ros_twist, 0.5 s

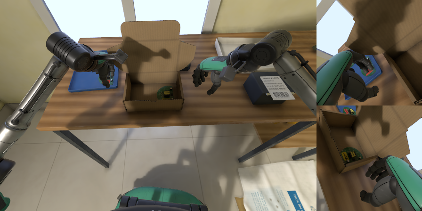R 489 -108 886, -2 0 -100, 72 70 -2, 35, tips 15 22 124, 21 72 125, 4 73 125, -12 72 122, -27 76 109. L 499 230 888, 3 5 -100, -99 -11 -4, 39, tips 15 -20 124, 24 -74 125, 6 -74 125, -10 -40 66, -21 -39 59. Base. Head 6 47. Camera 140 8 1264, 56 7 -82, 10 -99 -1

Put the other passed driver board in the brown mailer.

right_twist: {linear: {x: 0.026, y: 0.066, z: -0.010}, angular: {x: 0.01, y: -0.01, z: 0.69}}
right_gripper: {position: 0.033}
right_thumb: {thumb_x: -0.001, thumb_y: 0.000, thumb_z: 0.002}
right_index: {index_x: 0.000, index_y: 0.001, index_z: 0.001}
right_middle: {middle_x: 0.000, middle_y: -0.004, middle_z: 0.001}
right_ring: {ring_x: 0.000, ring_y: 0.000, ring_z: 0.000}
right_little: {little_x: 0.000, little_y: 0.000, little_z: 0.000}
left_twist: {linear: {x: 0.176, y: 0.136, z: -0.027}, angular: {x: -0.08, y: 0.00, z: -0.01}}
left_gripper: {position: 0.038}
left_thumb: {thumb_x: 0.000, thumb_y: 0.000, thumb_z: 0.000}
left_index: {index_x: 0.000, index_y: 0.000, index_z: 0.000}
left_middle: {middle_x: 0.000, middle_y: 0.000, middle_z: 0.000}
left_ring: {ring_x: 0.000, ring_y: 0.000, ring_z: 0.000}
left_little: {little_x: 0.000, little_y: 0.000, little_z: 0.000}
cmd_vel: {linear: {x: 0.000, y: 0.000}, angular: {z: 0.000}}
head: {pan: 0.00, tilt: 0.00}
